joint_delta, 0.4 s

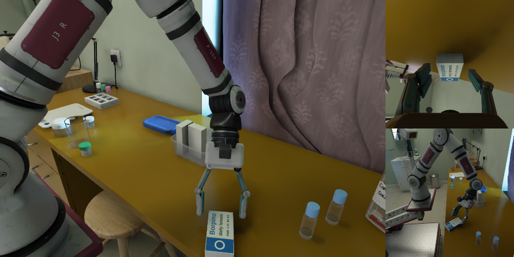R joints 15 36 -11 114 -29 54 -37, 643 -267 47, -49 -31 -81, 54 -84 -1, 80. Torso joints 286. Camera 303 -481 455, 67 58 -46, 65 -76 -1

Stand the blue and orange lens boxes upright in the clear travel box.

R500523499502497475512500
